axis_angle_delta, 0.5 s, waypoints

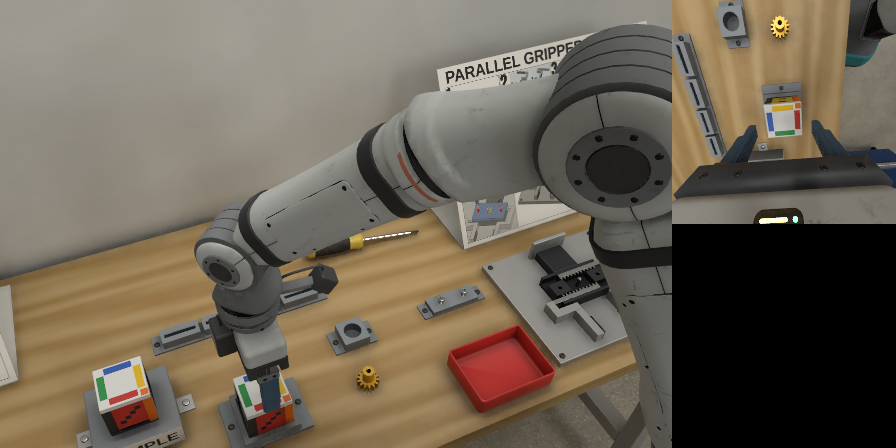R 331 401 905, -1 0 -100, -98 -20 1, 78. Camera -118 400 1584, 70 -15 -69, -21 -98 0

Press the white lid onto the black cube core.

position: 0.0 0.1 5.5; rotation: -0.42 -0.68 0.60 0.6
